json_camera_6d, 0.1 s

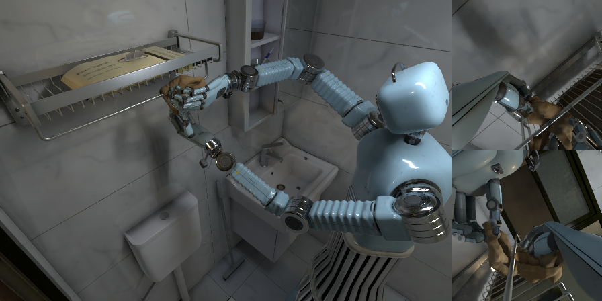R -150 -182 764, -93 -38 -2, -29 75 -60, 40, tips 16 61 127, 25 117 128, 7 117 127, -11 118 123, -28 121 106. L -161 -143 857, -17 -84 -51, 77 21 -60, 0, tips 16 -76 127, 24 -90 127, 8 -90 127, -11 -90 122, -28 -93 106. Camera 1933, -3 -80 -60
{"right": {"position": [-0.150, -0.182, 0.764], "rotation": [-0.238, 0.549, 0.801, -0.293, 0.746, -0.598], "gripper": 0.040, "thumb": [0.016, 0.061, 0.127], "index": [0.025, 0.117, 0.128], "middle": [0.007, 0.117, 0.127], "ring": [-0.011, 0.118, 0.123], "little": [-0.028, 0.121, 0.106]}, "left": {"position": [-0.161, -0.143, 0.857], "rotation": [-0.618, 0.492, -0.613, 0.768, 0.211, -0.605], "gripper": 0.000, "thumb": [0.016, -0.076, 0.127], "index": [0.024, -0.090, 0.127], "middle": [0.008, -0.090, 0.127], "ring": [-0.011, -0.090, 0.122], "little": [-0.028, -0.093, 0.106]}}

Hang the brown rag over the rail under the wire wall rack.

{"right": {"position": [-0.150, -0.182, 0.764], "rotation": [-0.238, 0.548, 0.802, -0.293, 0.746, -0.598], "gripper": 0.040, "thumb": [0.016, 0.061, 0.127], "index": [0.025, 0.118, 0.128], "middle": [0.007, 0.118, 0.127], "ring": [-0.011, 0.118, 0.123], "little": [-0.028, 0.121, 0.106]}, "left": {"position": [-0.162, -0.139, 0.861], "rotation": [-0.618, 0.493, -0.613, 0.768, 0.210, -0.605], "gripper": 0.000, "thumb": [0.017, -0.094, 0.120], "index": [0.022, -0.079, 0.124], "middle": [0.006, -0.084, 0.125], "ring": [-0.011, -0.090, 0.122], "little": [-0.028, -0.093, 0.106]}}
